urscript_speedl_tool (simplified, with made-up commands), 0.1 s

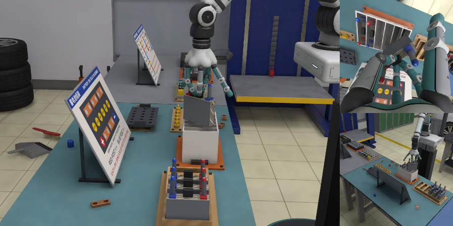R 106 426 1386, 0 100 0, -64 0 -77, 8, tips 0 -11 146, 100 -33 140, 7 11 146, -7 11 146, -90 -29 145. Base. Camera 684, 0 34 94, 100 -1 0

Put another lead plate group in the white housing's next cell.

speedl(in_tool([-0.059, -0.175, 0.026, -0.02, 0.01, -1.51]), a=5)
rq_move(244)
set_thumb([0.000, 0.000, 0.000])
set_index([0.000, 0.000, 0.000])
set_middle([0.000, 0.000, 0.000])
set_ring([0.000, 0.000, 0.000])
set_little([0.000, 0.000, 0.000])
set_base([0.000, 0.000, 0.00])
